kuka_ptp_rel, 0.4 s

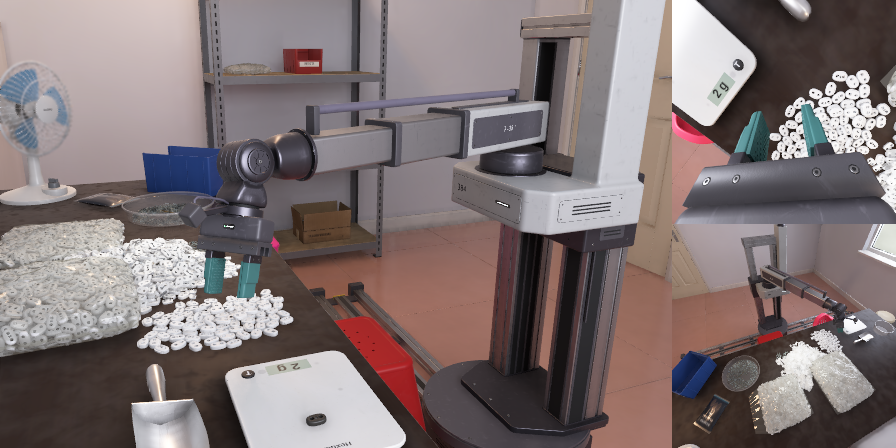R joints -22 170 165 11 -71 -32, 774 325 820, 23 29 -93, 79 -62 0, 42. Torso joints 520. Base. Camera 902 1098 1150, -34 -90 -29, -94 35 0

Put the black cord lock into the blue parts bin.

PTP_REL {A1 -5.79, A2 14.7, A3 14.8, A4 1.99, A5 -1.42, A6 -7.60}
